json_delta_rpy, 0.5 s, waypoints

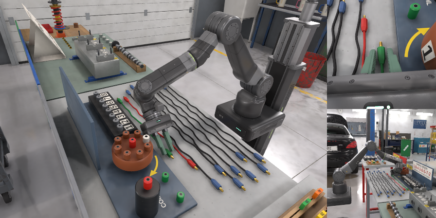R 673 120 19, -3 76 -65, 100 5 0, 23. Base. Camera 1021 575 590, -47 -68 -57, -84 53 6

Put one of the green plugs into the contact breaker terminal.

{"arm": {"position": {"x": -0.3, "y": 1.0, "z": -0.8}, "grip": 0.00}, "base": {"forward": 0.0, "left": 0.2, "turn_left": 0.0}}
